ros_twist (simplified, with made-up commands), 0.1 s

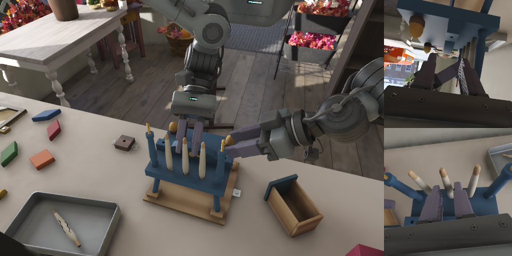R 492 7 189, 77 10 -63, 13 -99 1, 23. L 451 103 197, 0 -82 -57, 100 0 0, 40. Base. Camera 830 139 587, -69 -25 -68, -33 94 -1

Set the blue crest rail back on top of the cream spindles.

right_twist: {linear: {x: -0.101, y: -0.001, z: 0.062}, angular: {x: -0.04, y: 0.15, z: 0.47}}
right_gripper: {position: 0.040}
left_twist: {linear: {x: 0.000, y: 0.000, z: 0.000}, angular: {x: 0.00, y: 0.00, z: 0.00}}
left_gripper: {position: 0.040}
cmd_vel: {linear: {x: 0.000, y: 0.000}, angular: {z: 0.00}}
